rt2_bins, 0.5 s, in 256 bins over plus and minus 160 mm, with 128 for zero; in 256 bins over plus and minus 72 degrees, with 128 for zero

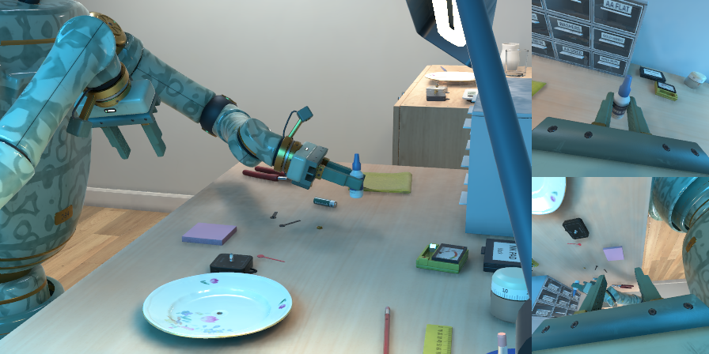R 395 -123 197, 7 56 -83, -99 -5 -11, 50. L 677 173 80, 95 5 -31, 6 -100 0, 24. Camera 936 -1157 477, -30 91 -28, 95 30 -2

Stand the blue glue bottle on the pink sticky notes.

0 133 143 124 121 132 124 146 91 106 137 128 128 93 214
